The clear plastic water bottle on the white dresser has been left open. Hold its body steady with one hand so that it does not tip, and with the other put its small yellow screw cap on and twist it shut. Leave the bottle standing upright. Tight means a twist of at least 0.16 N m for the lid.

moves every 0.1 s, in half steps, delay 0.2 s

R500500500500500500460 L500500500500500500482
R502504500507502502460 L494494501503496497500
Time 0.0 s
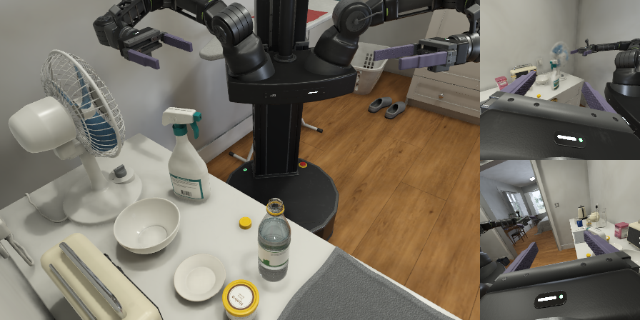C540 R453581453580507441441503420110e429568572 L580581432401507489491523597110e662566522

R505512497518508506460 L484488502506492492500
R519528485537518509500 L468482502513482484500
R535550466557530514460 L450476498522468474500
R550564452564538517460e565370471 L439480488527460468500
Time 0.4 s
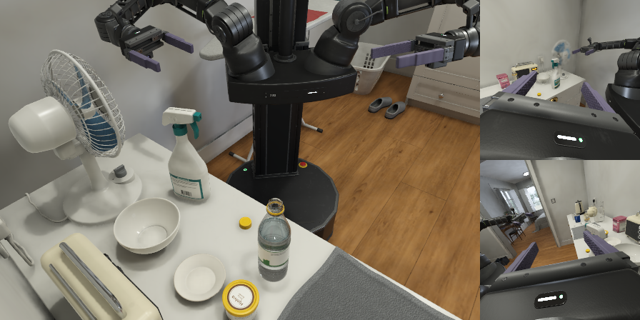C540 R454583452577515438437509423104e431564572 L577579432402512485488520597102e661563524

R560570442557544514466e563382453 L437492479530456470500
R563570432547544513500e554398435 L438506466528454472500
R565570430536544512500e543412417 L441518455526454473500
R566566428527542510500e537424402 L443530446523456478500
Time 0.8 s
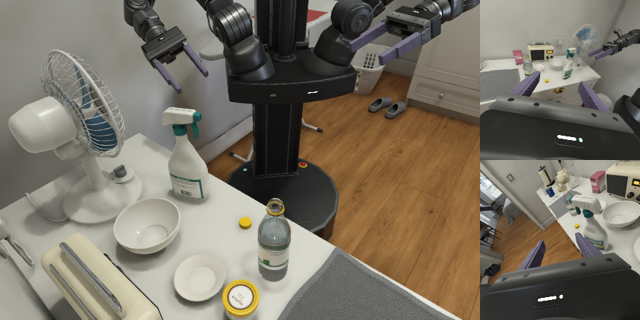C540 R466597441554552434416529454068e443537566 L564576429416539462461505592092e648537533

R564560428519540510500e537434385 L446538441516460483500
R557554432513534509500 L454538441512466489500
R549544440508528508500 L464534447508474492500
R538532453503520505500 L465534443503478495500
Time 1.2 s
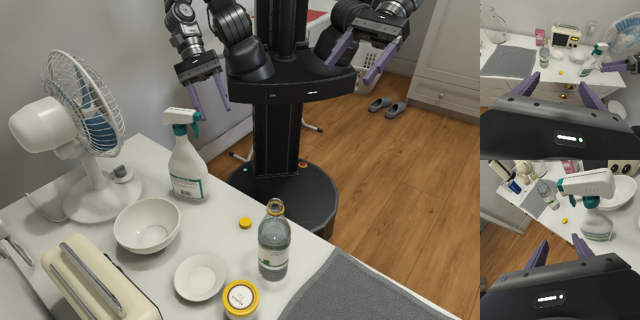C540 R480612425529569434405528487057e452520544 L551584417438558447434499575092e624517529

R529522466501514504500 L463542435501480496500
R528520464499514504500 L457556426501482498500
R532528457499516504500 L453562419498484500500
R538536447501516506500e511514402 L454566415495488503500
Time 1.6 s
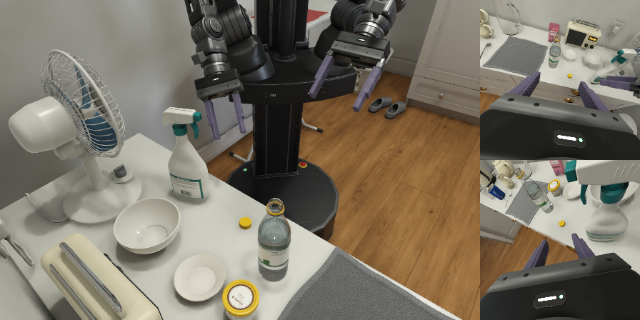C540 R487620415517572433403525502057e460513523 L543594403451563440422499563092e594510519

R544546435500518508500e514526383 L454566415493492506500
R538558429499518513500 L452564415491496506500
R534560423499514519500 L449562414489500507500
R517558428497510521500 L453554421489502505500e433574430
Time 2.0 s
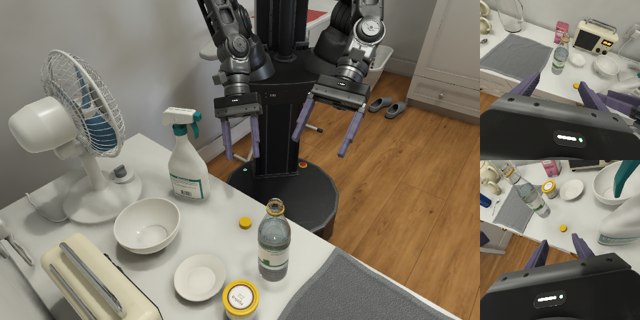C540 R495630402504573432403519516057e463516501 L532611384455561435417498556092e576517499

R498554435495508522500 L458546432487502505500
R484540452496506517500 L467530451488502503500
R482522471497502513500 L480516468490502502500
R486508487 L488502484
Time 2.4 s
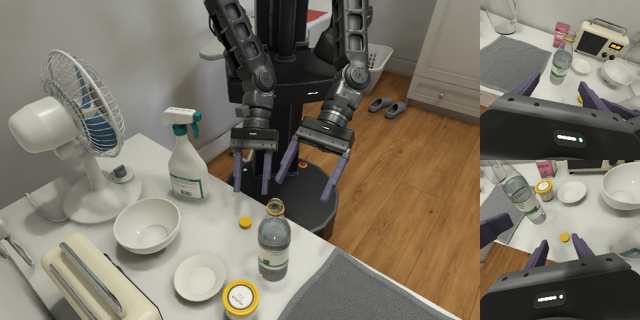C540 R498643387487572432403504523057e472528477 L522625368452556432417498556092e562533483

R495500495499500502500 L497496495496502501500
hold
hold
R500498502
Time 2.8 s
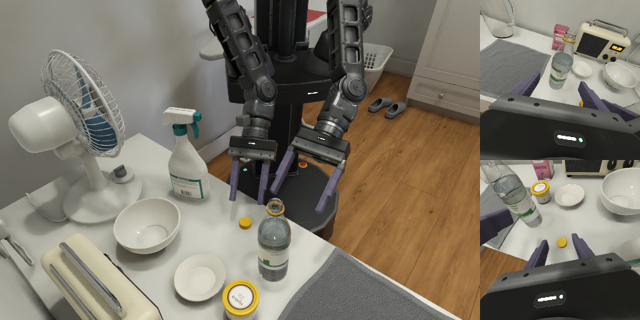C540 R495646384483571431403500524057e474531473 L520626365451553431418500557092e559538479

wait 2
R501496504 L500494502
hold
L501496504
hold
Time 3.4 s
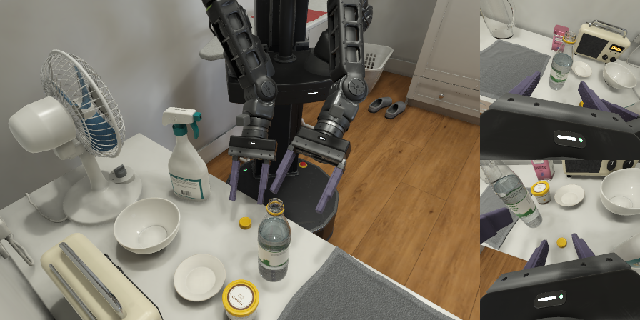C540 R495645384483571431403500524057e474531473 L520626365451553431418500558092e559538479

hold
R500506498500500500488 L497508495500500500490
R499514496 L490520484
R498524492 L478538469
R499528488 L466554457
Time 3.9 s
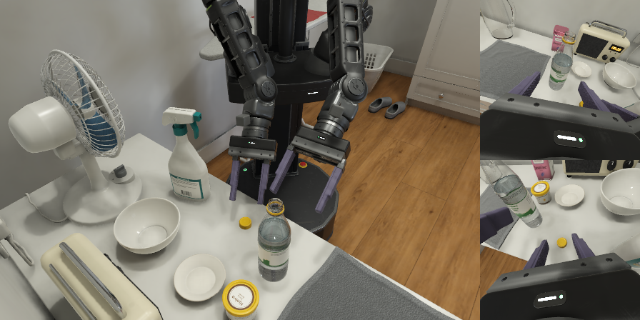C540 R495646384483571431403500524057e474532472 L520626365451553431418500558092e559538479

R499532488 L465560449
R498532490 L462556448
R498524490 L465548451
R498518492 L471538458e494578475
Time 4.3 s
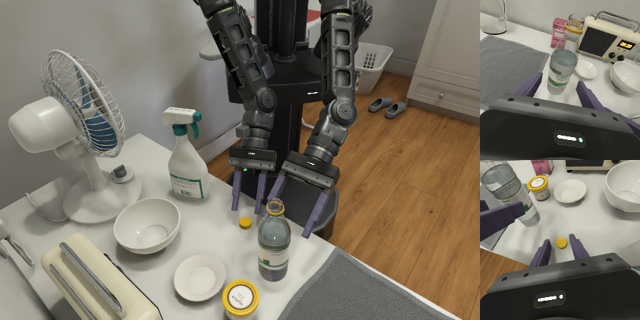C540 R495652381483571432403500524045e474536468 L513637355451553431418500558082e557552470

R499512496 L478524470
R500506500500500500481 L487512481498500500472
R502502501 L494504493
L500500500
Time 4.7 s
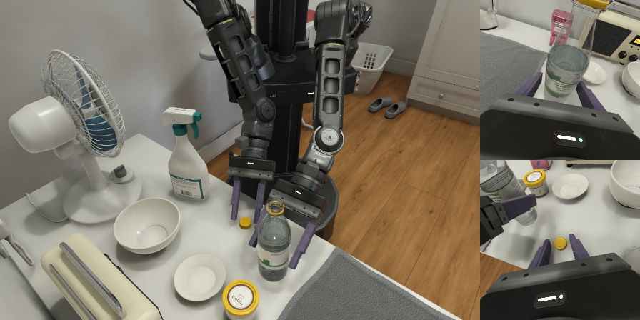C540 R494657379483571432403500524045e474540465 L506647346451553431418500558082e556567464

hold
R500498502
hold
hold
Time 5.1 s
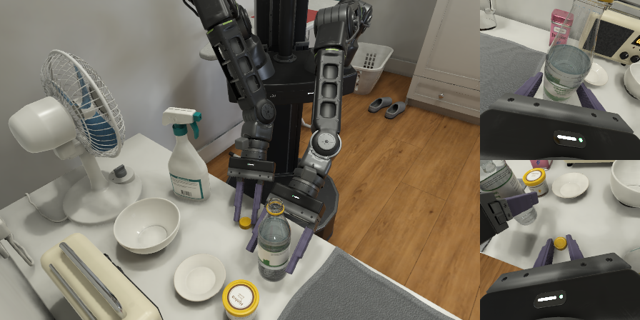C540 R494658379483571432403500524031e474541464 L505647344451553431418500558076e556570464

R500498502500500500493
R500496502500500500504
R501482506
R502462510
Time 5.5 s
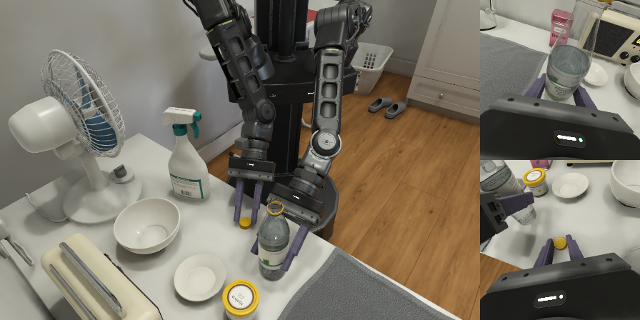C540 R494658379484571432403500524031e474541464 L505647344451553431418500558058e556570464

R503428514 L503498503500500500494
R501398514
R502386508
R504386499
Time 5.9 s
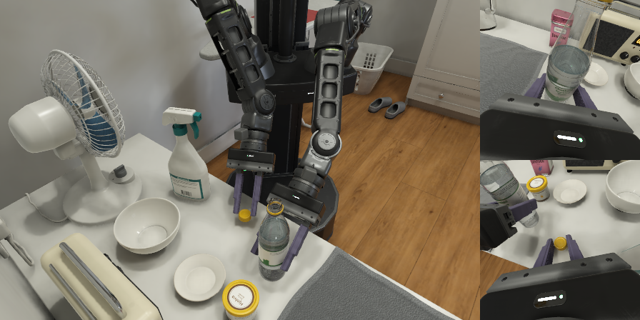C540 R494649380484571431403500524031e474534470 L505647344451553431418500558058e556570464

R504388484
R506390474500498500500
R509404463500486500500 L500498502
R514420455500472500500
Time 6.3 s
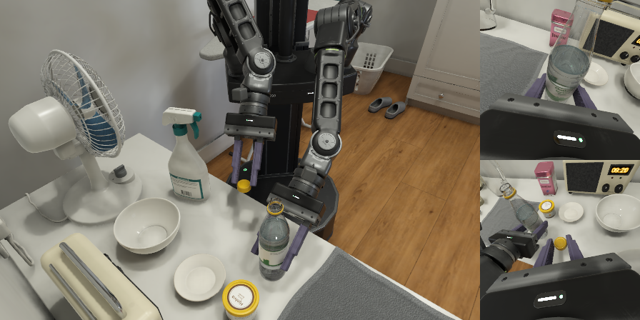C540 R494624380484571432403500524031e472523484 L505647344451553431418500558057e556570464

R516442457500466500500
R516456459498464500500
R515470463498466500500
R516476465498466500500
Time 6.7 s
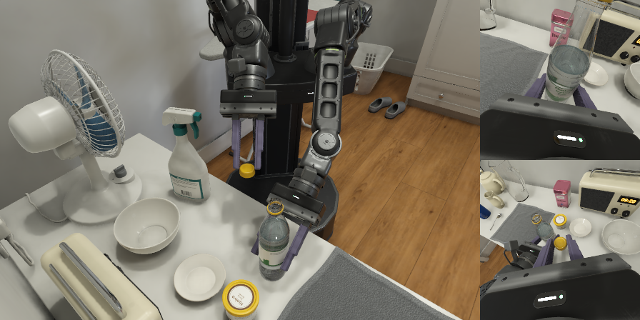C540 R497607371496572430400501507031e469521488 L505647344451553431418500558057e556570464

R519482462498466500500
R523486459500466500500
R530490455500462500500
R535496450498462500500
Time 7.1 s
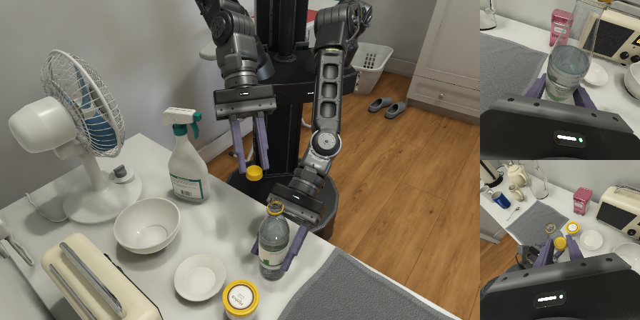C540 R500601362513571431402500481031e463525484 L505647344451553431418500558057e556570464

R535502452498468500500
R531504461498476500500
R523504476498484500500 L503498503
R516504488498492500500
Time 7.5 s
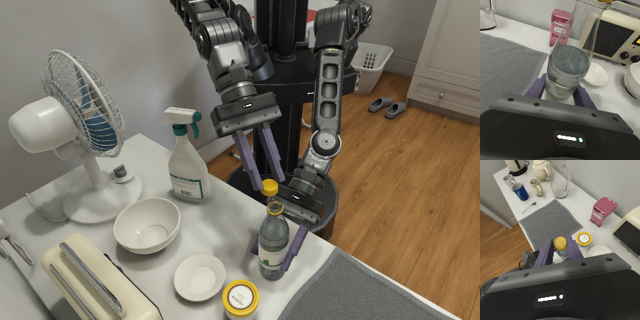C540 R507601351531571437410500456031e457539472 L505647344451553431418500558057e556570464

R509502496
R506498499
hold
hold
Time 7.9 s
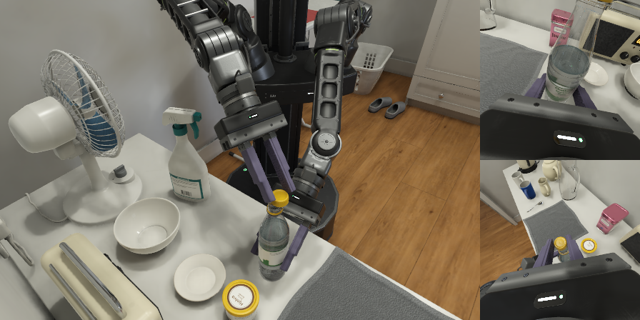C540 R511602346536571439414500449031e458545468 L505647344451553431418500558057e556570464

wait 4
R503498503
hold
L503500503
hold
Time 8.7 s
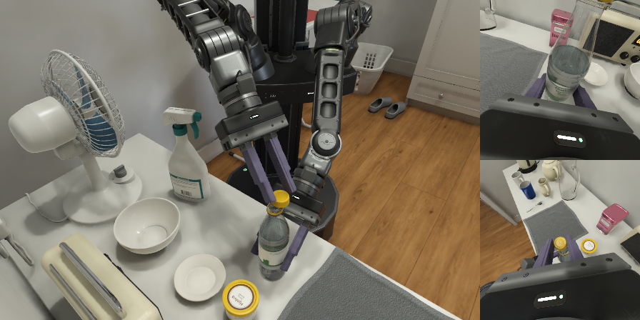C540 R511602346536571439414500449031e458545467 L505647344451553431418500558057e556570464

hold
R501498504
R498500507
R496502507
R496504507
R496504507
R497506505500498500500
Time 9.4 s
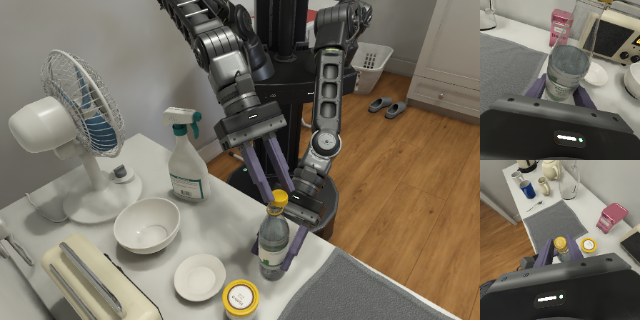C540 R510603347536571439414500449031e457544468 L505647344451553431418500558057e556570464

R501506504
R502508501
R502508501
R501510504
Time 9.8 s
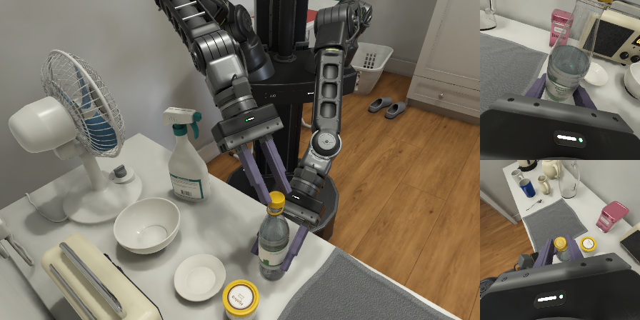C540 R509604348536571439414500449031e456545468 L505647344451553431418500558057e556570464

R501514504
R502498501500500500500 L502498501
R500498502502500500500
hold
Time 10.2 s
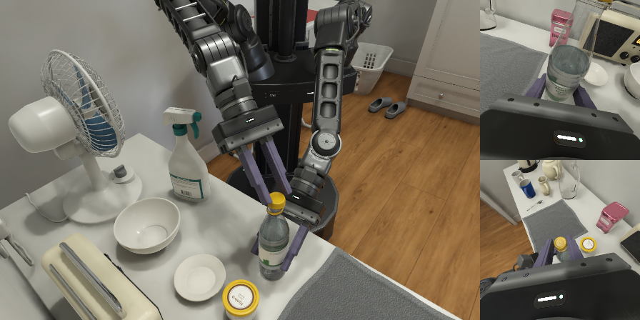C540 R509605347536570438414499449031e456545468 L505647344451553431418500558057e556570464

hold
R503498503
hold
hold
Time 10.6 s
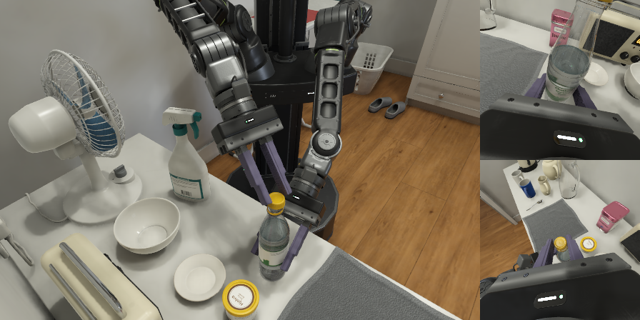C540 R509605347537570439414500449031e456545468 L505647344451553431418500558057e556570464

R503498503502500501500
R500496502
R502500501500500500500
R502504501
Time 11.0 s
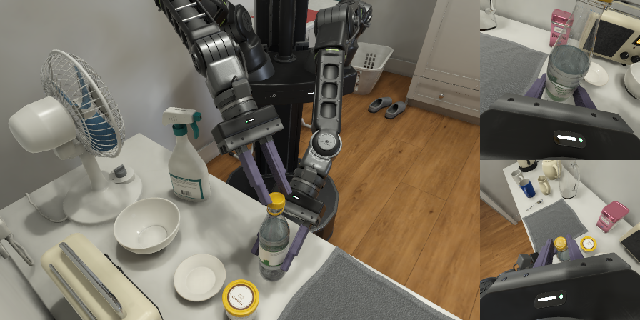C540 R509605347536571439414500449031e456545468 L505647344451553431418500558057e556570464

R500508502
R501508504 L501498504
R503504503
R503502503
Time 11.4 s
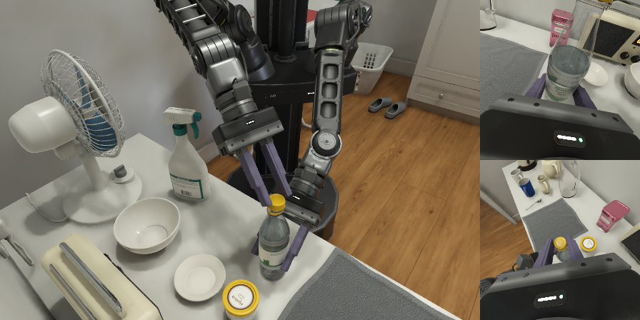C540 R509606347536571439414500449031e456546468 L505647344451553431418500558057e556570464

hold
hold
R502502501502520500500
R502504501502540500500
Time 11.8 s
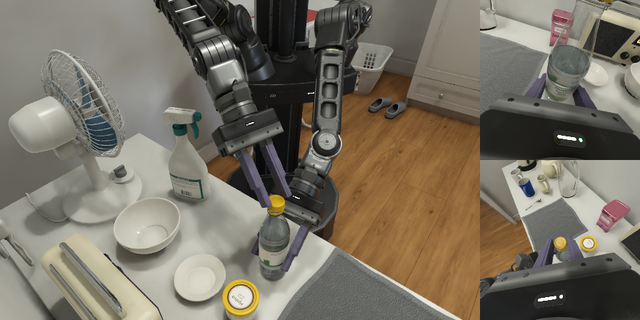C540 R509606347536571439414500449031e456546468 L506648344451553431418500558057e556570464

R503504503500554502500 L501498504
R501506504502564501500
R499506502502572500500
R496504501502582500500
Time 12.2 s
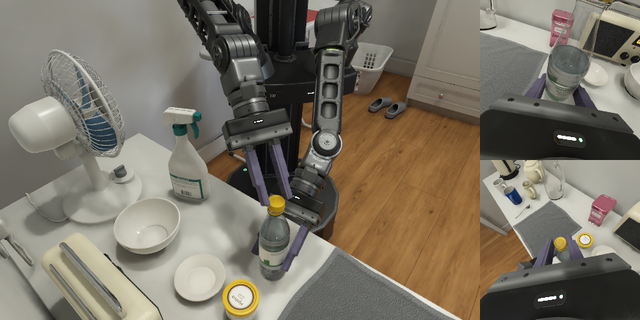C540 R509606347520571432404500472031e466536470 L506647344451553431418499558057e556570464

R496504501500588500500
R496502501500588502500
R497502503500580502500
R497502505498564500500
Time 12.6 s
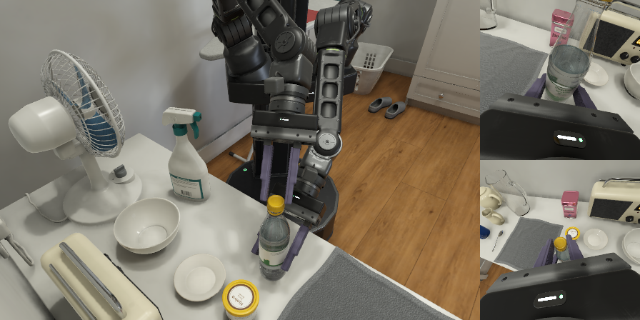C540 R508606347478571433405500531031e490535467 L506647344451553431418499558057e556570464

R498502507498544500511
hold
R499502502500506500500
L500498502
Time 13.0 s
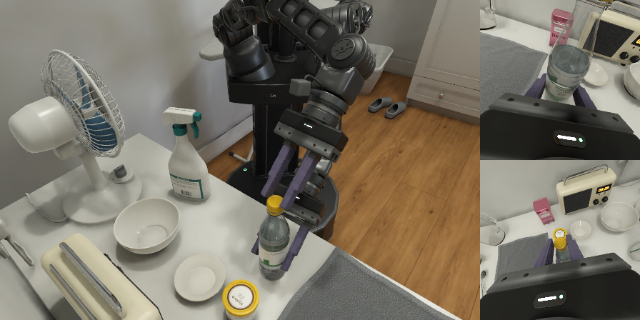C540 R508606347449571451431500572031e508553458 L505647344451553431419499558057e556570464

hold
hold
R501496504498492500500
R500496502500474500500
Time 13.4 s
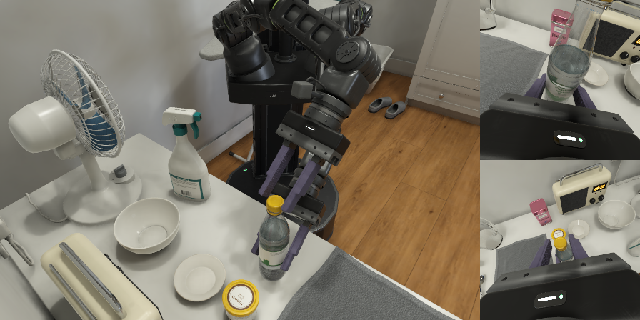C540 R508607347448571453433500574042e509555457 L505647344451553431418500558057e556570464

R500494502500452500500
R500496502500432498500
R505498503501418498500e405426547
R507500502502416500500
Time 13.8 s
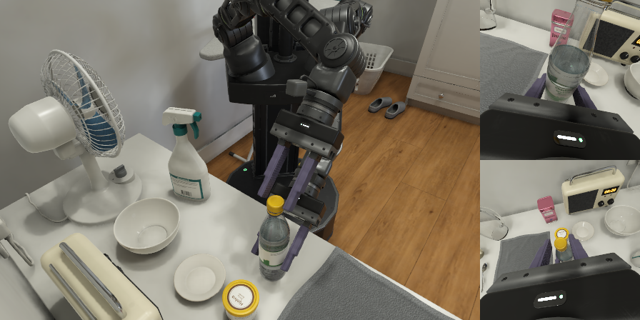C540 R508606347458571443419500559042e501544462 L505647344451553431418500558057e556570464

R507500502500418498500
R505500503500424498500
R503496503500428500500
R504496501500430498500
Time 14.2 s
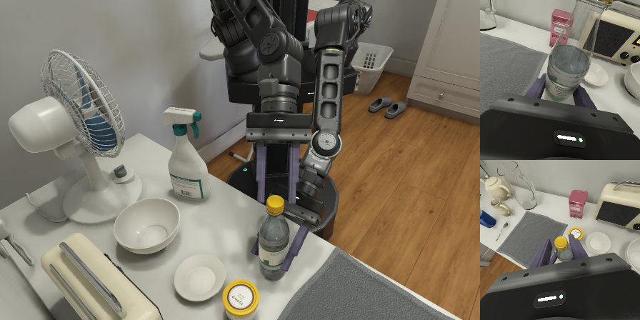C540 R509607347499571430400500502042e480532470 L505647344451553431418500558057e556570464

R502496500500430498500
R502494501500428498500
R503494503501430496500
R500496502501440496500e505606447 L502498501
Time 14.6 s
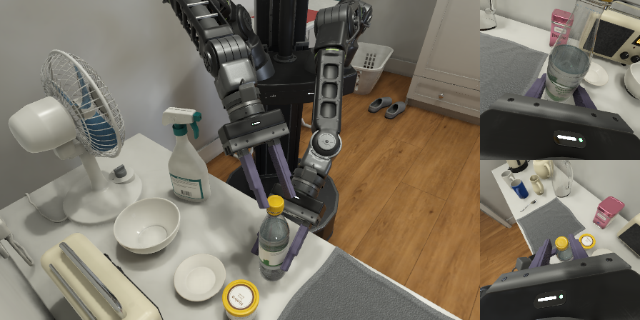C540 R510607347534571439413499451042e458544468 L505647344451553431418500558057e556570464

R499500504500456498484
R500504506500478500500 L503498503
hold
R503498503
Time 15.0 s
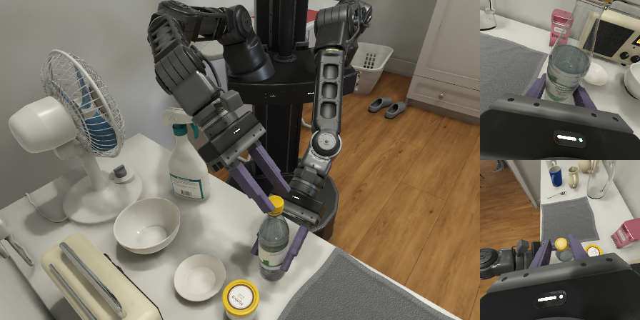C540 R509606347558571460443500418042e456564459 L505647344451553431418500558057e556570464

hold
hold
L501498504
hold
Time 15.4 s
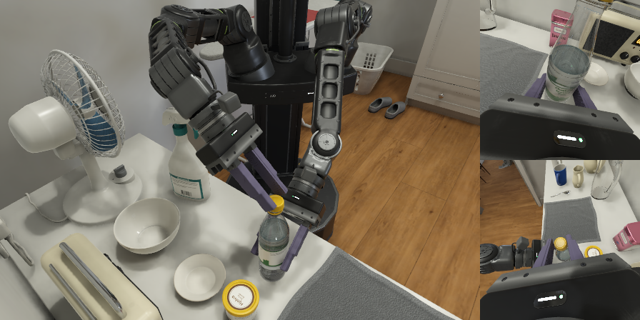C540 R509606348559571461445500416031e457565458 L505647344451553431418500558057e556570464

R503500503500508500493
R502500501500526500504
R502500501500544500500
R502502501500560500500 L501498504
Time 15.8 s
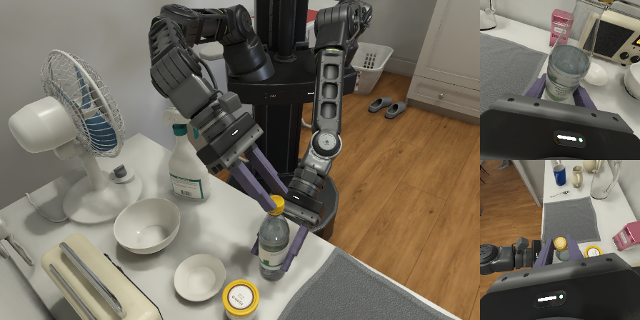C540 R509606347558571460443500418031e456564459 L505647344451553431418500558057e556570464

R500504502500570502500
R500504502500570502500
R499506502502570500500 L500498502
R499506502502570500500
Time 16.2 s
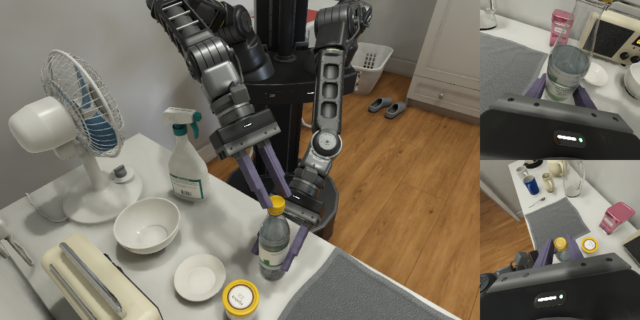C540 R509606347536571439414500449031e455547467 L506647344451553431418499558057e556570464

R497506503502574501500
R497504503502580501500
R496504501502584501500
R496502501500586502500
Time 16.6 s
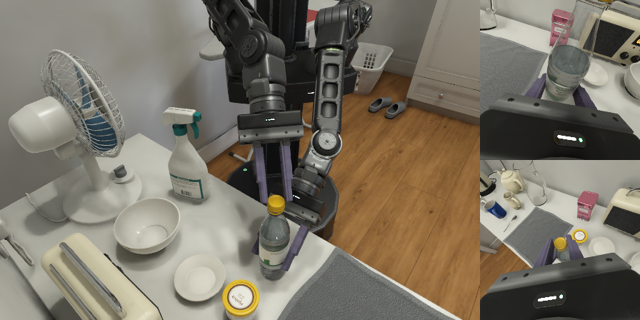C540 R509606347500571429400501500031e476534470 L506647344451553431418500558057e556570464

R497502503500580502500
R499502504500564500500
R500502506498544500511
hold
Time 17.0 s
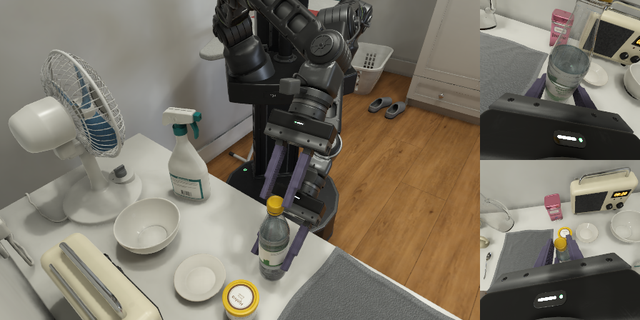C540 R508606347459571443419500559031e499545461 L505647344451553431418499558057e556570464

R499502504500504500500 L500498502
hold
hold
hold
